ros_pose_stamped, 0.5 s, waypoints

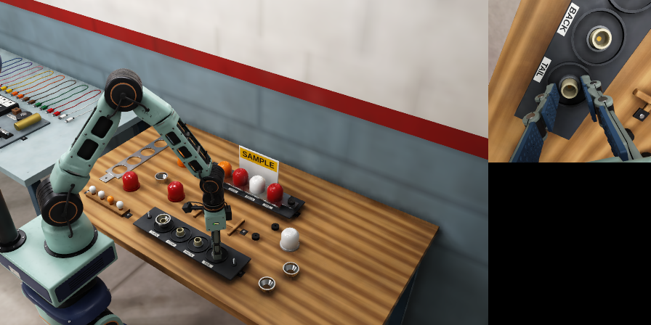R 341 -281 57, 0 0 -100, 71 71 0, 36. Base. Camera -475 -1001 1190, 65 48 -59, 59 -81 -1
pose: {position: {x: 0.3406, y: -0.2805, z: 0.0575}, orientation: {x: -0.381, y: -0.924, z: -0.001, w: 0.000}}
gripper: {position: 0.0364}
base: {forward: 0.0000, left: 0.0000, turn_left: 0.000}

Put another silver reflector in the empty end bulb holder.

pose: {position: {x: 0.3417, y: -0.3310, z: 0.1074}, orientation: {x: -0.381, y: -0.924, z: 0.000, w: -0.001}}
gripper: {position: 0.0714}
base: {forward: 0.0000, left: -0.0001, turn_left: 0.000}
